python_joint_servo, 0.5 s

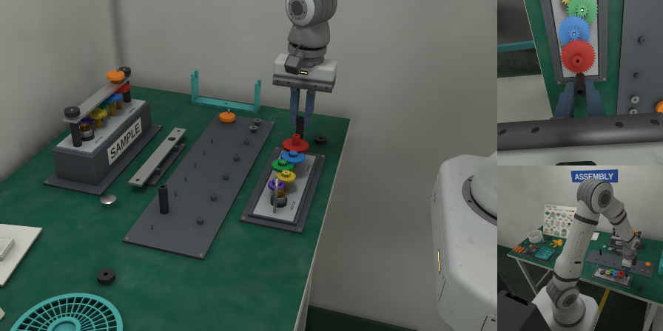R joints 30 25 126 0 29 62, 422 -206 92, -1 0 -100, 100 -3 -1, 15. Torso joints 511. Base. Camera 307 709 568, 19 -82 -54, -97 -25 3
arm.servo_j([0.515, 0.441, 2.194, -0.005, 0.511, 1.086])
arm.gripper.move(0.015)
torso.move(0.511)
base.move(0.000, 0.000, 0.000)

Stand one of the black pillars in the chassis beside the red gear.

arm.servo_j([0.515, 0.519, 2.203, -0.006, 0.424, 1.087])
arm.gripper.move(0.000)
